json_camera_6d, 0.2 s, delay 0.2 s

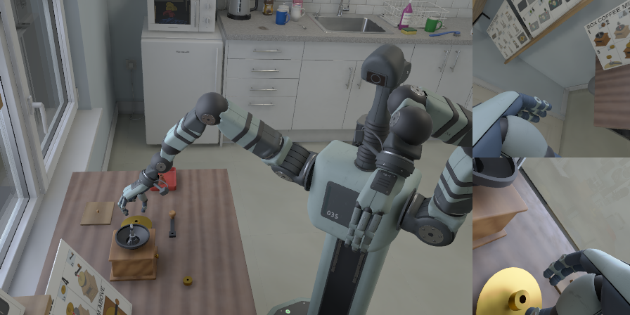R -338 177 1440, -6 84 55, -97 8 -23, 40, tips 12 13 104, 20 66 105, 5 66 105, -8 34 56. L 228 129 787, -6 84 54, 57 -42 71, 81, tips 13 10 103, 18 -89 104, 3 -89 105, -11 -90 102. Base. Camera 1023, 7 -84 -54
{"right": {"position": [-0.338, 0.177, 1.440], "rotation": [0.232, 0.543, -0.807, -0.971, 0.078, -0.227], "gripper": 0.040, "thumb": [0.012, 0.013, 0.104], "index": [0.020, 0.066, 0.105], "middle": [0.005, 0.066, 0.105], "ring": [-0.008, 0.034, 0.056]}, "left": {"position": [0.228, 0.129, 0.787], "rotation": [-0.820, -0.353, 0.451, 0.569, -0.416, 0.709], "gripper": 0.081, "thumb": [0.013, 0.010, 0.103], "index": [0.018, -0.089, 0.104], "middle": [0.003, -0.089, 0.105], "ring": [-0.011, -0.090, 0.102]}, "base": [0.000, 0.000, 0.000]}

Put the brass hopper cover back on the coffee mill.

{"right": {"position": [-0.338, 0.186, 1.445], "rotation": [0.231, 0.544, -0.807, -0.971, 0.077, -0.227], "gripper": 0.039, "thumb": [0.013, 0.014, 0.104], "index": [0.020, 0.066, 0.105], "middle": [0.005, 0.065, 0.105], "ring": [-0.008, 0.034, 0.056]}, "left": {"position": [0.229, 0.128, 0.787], "rotation": [-0.820, -0.354, 0.450, 0.569, -0.416, 0.709], "gripper": 0.081, "thumb": [0.013, 0.010, 0.103], "index": [0.018, -0.089, 0.104], "middle": [0.003, -0.089, 0.105], "ring": [-0.011, -0.090, 0.102]}, "base": [0.000, 0.000, 0.000]}
